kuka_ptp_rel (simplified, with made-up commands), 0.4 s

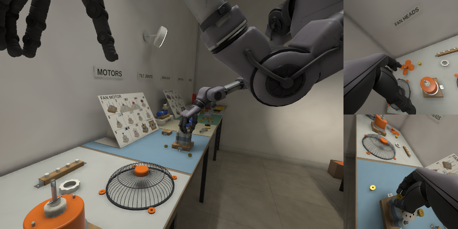R joints -37 55 114 45 -32 -1, 332 -429 106, 0 0 -100, 93 37 1, 16, tips 16 33 124, 22 62 125, 5 65 125, -11 40 60, -27 38 54. L joints 40 -20 98 -20 -101 -3, 603 157 394, 0 0 -100, -100 0 0, 96, tips 15 12 123, 26 -105 124, 5 -106 125, -16 -106 122, -40 -102 103. Torso joints 605. Base. Camera 468 399 360, -5 -98 -20, -100 4 5

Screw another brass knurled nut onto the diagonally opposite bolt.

R: PTP_REL {A1 0.73, A2 2.25, A3 -0.85, A4 8.43, A5 0.30, A6 -9.44}
R: GRIP(16.8)
R: SET_index({index_x 0.1, index_y 1.4, index_z 0.0})
L: PTP_REL {A1 0.04, A2 -0.04, A3 -0.09, A4 -0.02, A5 0.06, A6 0.04}
